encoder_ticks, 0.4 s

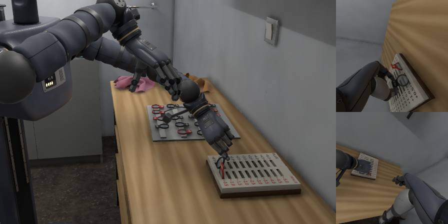R joints 106 40 -77 116 -104 96 -107, 495 -120 314, 0 0 -100, 100 0 0, 96, tips 15 -12 123, 21 106 124, 4 106 125, -13 107 122, -28 104 102. L joints 65 27 -72 89 39 -52 -13, 667 48 76, 55 22 -81, -40 92 -2, 11, tips 15 -28 125, 16 -64 126, 7 -44 67, -10 -41 60, -21 -41 54. Torso joints 641. Base. Camera 772 -940 627, -26 88 -39, 96 29 3
3259,2508,1176,3369,863,3146,831,96,15,-12,123,21,106,124,4,106,125,-13,107,122,-28,104,102,2787,2352,1231,3059,2496,1457,1905,11,15,-28,125,16,-64,126,7,-44,67,-10,-41,60,-21,-41,54,641,0,0,2048

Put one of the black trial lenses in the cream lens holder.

3259,2508,1176,3368,863,3146,831,96,15,-12,123,21,106,124,4,106,125,-13,107,122,-28,104,102,2777,2355,1232,3098,2471,1434,1935,15,15,-24,124,15,-68,125,7,-44,68,-10,-41,61,-21,-41,55,641,0,0,2048
